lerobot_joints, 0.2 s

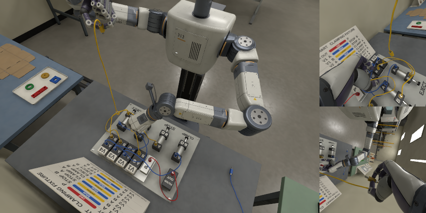R joints 109 54 -60 91 138 -79 -93, 488 -165 615, 63 52 -58, -64 77 0, 2, tips 17 34 106, 18 57 108, 7 45 62, -10 44 56, -22 42 51. L joints 78 29 -82 103 66 -55 54, 534 -52 216, -18 -29 -94, -86 50 0, 21, tips 15 -22 124, 15 -72 125, 6 -44 74, -10 -41 66, -22 -39 59. Torso joints 764. Base. Camera 814 210 897, -51 -26 -82, -50 87 3
{"right_j1.pos": 108.7, "right_j2.pos": 54.4, "right_j3.pos": -60.2, "right_j4.pos": 91.0, "right_j5.pos": 138.4, "right_j6.pos": -78.8, "right_j7.pos": -93.0, "right_grip.pos": 2, "right_thumb_x.pos": 16.9, "right_thumb_y.pos": 34.0, "right_thumb_z.pos": 106.2, "right_index_x.pos": 18.5, "right_index_y.pos": 57.5, "right_index_z.pos": 108.0, "right_middle_x.pos": 6.6, "right_middle_y.pos": 44.9, "right_middle_z.pos": 62.0, "right_ring_x.pos": -10.0, "right_ring_y.pos": 43.7, "right_ring_z.pos": 55.7, "right_little_x.pos": -21.9, "right_little_y.pos": 41.6, "right_little_z.pos": 50.7, "left_j1.pos": 78.1, "left_j2.pos": 28.5, "left_j3.pos": -82.4, "left_j4.pos": 102.6, "left_j5.pos": 65.6, "left_j6.pos": -55.2, "left_j7.pos": 53.7, "left_grip.pos": 22, "left_thumb_x.pos": 14.9, "left_thumb_y.pos": -22.2, "left_thumb_z.pos": 124.3, "left_index_x.pos": 15.1, "left_index_y.pos": -72.2, "left_index_z.pos": 125.2, "left_middle_x.pos": 6.4, "left_middle_y.pos": -43.5, "left_middle_z.pos": 74.2, "left_ring_x.pos": -9.9, "left_ring_y.pos": -40.6, "left_ring_z.pos": 65.6, "left_little_x.pos": -21.5, "left_little_y.pos": -39.0, "left_little_z.pos": 59.3, "t1.pos": 764.3, "forward.pos": 0.0, "left.pos": 0.0, "turn_left.pos": 0.0}

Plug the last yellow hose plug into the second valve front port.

{"right_j1.pos": 108.7, "right_j2.pos": 54.4, "right_j3.pos": -60.2, "right_j4.pos": 91.0, "right_j5.pos": 138.4, "right_j6.pos": -78.8, "right_j7.pos": -93.0, "right_grip.pos": 0, "right_thumb_x.pos": 17.8, "right_thumb_y.pos": 43.5, "right_thumb_z.pos": 100.8, "right_index_x.pos": 20.6, "right_index_y.pos": 45.4, "right_index_z.pos": 100.8, "right_middle_x.pos": 6.6, "right_middle_y.pos": 44.8, "right_middle_z.pos": 62.1, "right_ring_x.pos": -10.0, "right_ring_y.pos": 43.8, "right_ring_z.pos": 55.6, "right_little_x.pos": -21.9, "right_little_y.pos": 42.2, "right_little_z.pos": 50.1, "left_j1.pos": 78.0, "left_j2.pos": 28.2, "left_j3.pos": -82.3, "left_j4.pos": 101.9, "left_j5.pos": 66.3, "left_j6.pos": -54.9, "left_j7.pos": 53.1, "left_grip.pos": 21, "left_thumb_x.pos": 14.8, "left_thumb_y.pos": -22.5, "left_thumb_z.pos": 124.3, "left_index_x.pos": 15.1, "left_index_y.pos": -71.9, "left_index_z.pos": 125.2, "left_middle_x.pos": 6.3, "left_middle_y.pos": -43.7, "left_middle_z.pos": 74.4, "left_ring_x.pos": -9.9, "left_ring_y.pos": -40.6, "left_ring_z.pos": 65.7, "left_little_x.pos": -20.9, "left_little_y.pos": -39.2, "left_little_z.pos": 58.7, "t1.pos": 764.3, "forward.pos": 0.0, "left.pos": 0.1, "turn_left.pos": 0.0}
